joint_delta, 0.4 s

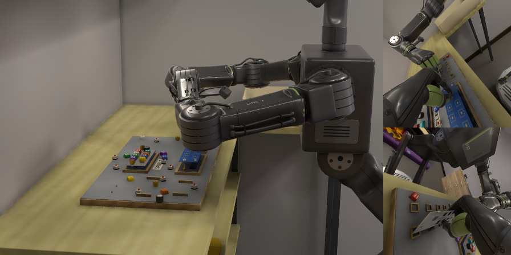R joints 67 53 -69 91 129 -86 -111, 416 -174 46, 10 40 -91, -75 63 20, 0, tips 15 40 122, 16 57 124, 7 44 61, -10 43 56, -22 42 51. L joints 79 27 -78 108 89 -62 -12, 389 -45 74, 2 -2 -100, 0 100 -2, 0, tips 16 -38 125, 16 -54 126, 6 -45 64, -10 -42 58, -21 -41 52. Torso joints 334. Base. Camera 174 1693 581, 13 -96 -26, -99 -13 0

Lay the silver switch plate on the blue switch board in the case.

R508501481502496509495500t504505498i502490496m500501502r500500500l500500500 L493501496500494504496501t501492497i501508497m500500500r500500500l500501500 B500500500
